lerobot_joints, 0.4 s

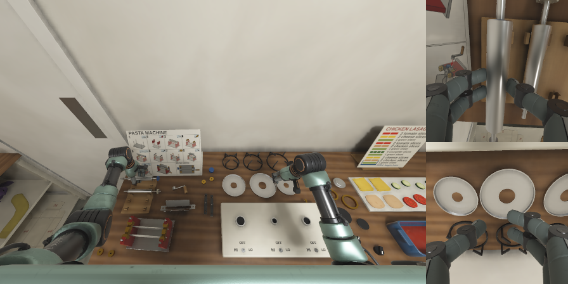R joints -1 24 113 23 -96 -83, 457 -329 192, 23 0 -97, -3 100 -1, 24, tips 0 -21 146, 12 20 147, -12 20 147. L joints 23 21 59 20 -83 -10, 523 420 73, 1 0 -100, -100 -1 -1, 18, tips 0 17 144, 12 -18 146, -12 -17 146. Torso joints 945. Base. Head 0 49. Camera 133 1 843, 65 0 -76, 0 -100 0
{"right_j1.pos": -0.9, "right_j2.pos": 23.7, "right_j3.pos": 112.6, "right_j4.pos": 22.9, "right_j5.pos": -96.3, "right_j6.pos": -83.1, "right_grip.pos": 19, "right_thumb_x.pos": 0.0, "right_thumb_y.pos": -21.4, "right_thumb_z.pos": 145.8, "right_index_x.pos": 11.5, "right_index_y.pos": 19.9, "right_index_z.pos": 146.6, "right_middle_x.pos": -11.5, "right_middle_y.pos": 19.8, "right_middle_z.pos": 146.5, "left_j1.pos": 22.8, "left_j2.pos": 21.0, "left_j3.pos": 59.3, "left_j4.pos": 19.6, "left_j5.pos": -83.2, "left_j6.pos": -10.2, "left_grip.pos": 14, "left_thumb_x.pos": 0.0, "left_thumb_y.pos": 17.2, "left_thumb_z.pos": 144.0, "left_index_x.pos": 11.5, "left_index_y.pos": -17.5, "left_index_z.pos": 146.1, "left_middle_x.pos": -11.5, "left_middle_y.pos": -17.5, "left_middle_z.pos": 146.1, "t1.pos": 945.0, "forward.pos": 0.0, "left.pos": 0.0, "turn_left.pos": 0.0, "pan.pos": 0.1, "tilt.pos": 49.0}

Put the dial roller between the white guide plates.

{"right_j1.pos": -1.0, "right_j2.pos": 23.8, "right_j3.pos": 112.6, "right_j4.pos": 23.1, "right_j5.pos": -96.2, "right_j6.pos": -83.0, "right_grip.pos": 19, "right_thumb_x.pos": 0.0, "right_thumb_y.pos": -21.4, "right_thumb_z.pos": 145.9, "right_index_x.pos": 11.5, "right_index_y.pos": 20.0, "right_index_z.pos": 146.5, "right_middle_x.pos": -11.5, "right_middle_y.pos": 19.9, "right_middle_z.pos": 146.5, "left_j1.pos": 10.2, "left_j2.pos": 26.2, "left_j3.pos": 89.8, "left_j4.pos": 27.0, "left_j5.pos": -98.8, "left_j6.pos": 1.9, "left_grip.pos": 2, "left_thumb_x.pos": 0.0, "left_thumb_y.pos": -16.9, "left_thumb_z.pos": 123.9, "left_index_x.pos": 11.5, "left_index_y.pos": 11.8, "left_index_z.pos": 131.9, "left_middle_x.pos": -11.5, "left_middle_y.pos": 11.8, "left_middle_z.pos": 131.9, "t1.pos": 945.1, "forward.pos": 0.1, "left.pos": 0.0, "turn_left.pos": 0.0, "pan.pos": 0.1, "tilt.pos": 49.0}
